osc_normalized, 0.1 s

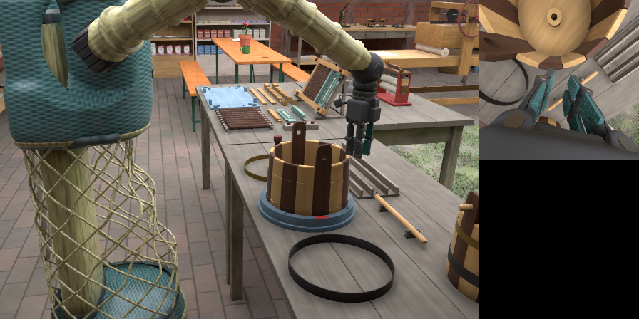R 802 -433 227, -1 0 -100, 83 56 -1, 26. Base. Camera 329 -1619 666, 10 93 -36, 99 -11 1

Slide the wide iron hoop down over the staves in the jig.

[0.016, -0.107, -0.080, 0.001, 0.001, 0.085, 0.53, 0.000, 0.000, 0.000]
